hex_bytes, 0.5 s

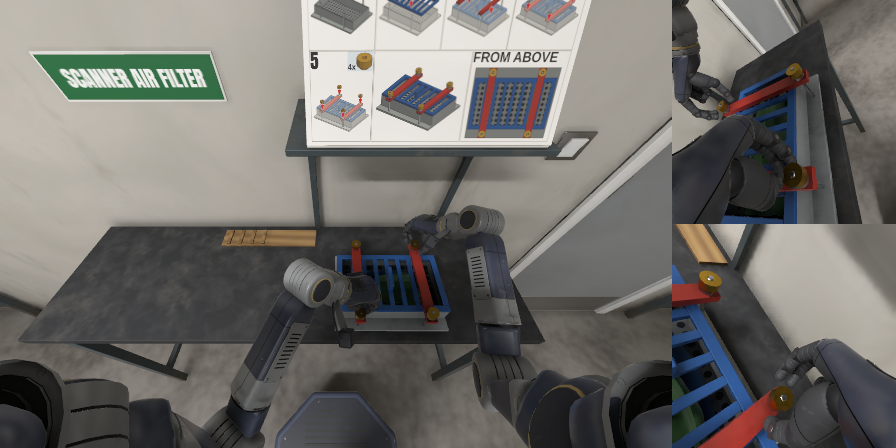R 240 588 430, -1 100 0, -48 0 88, 41, tips 15 19 124, 24 74 125, 6 75 125, -10 41 66, -22 39 59. L 63 584 228, 0 100 1, -92 0 -39, 0, tips 4 -50 117, 24 -60 126, 7 -56 124, -10 -43 56, -22 -42 51. Base. Head 0 49. Camera 684, 0 75 66, 100 0 0

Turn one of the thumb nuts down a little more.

7F68097D880080080091E8008008008008008008008008008008008008008008007FE7F97D78027FD80DFFF7E486783780A7AE8227FE7C7815806807811800800800800800800800800
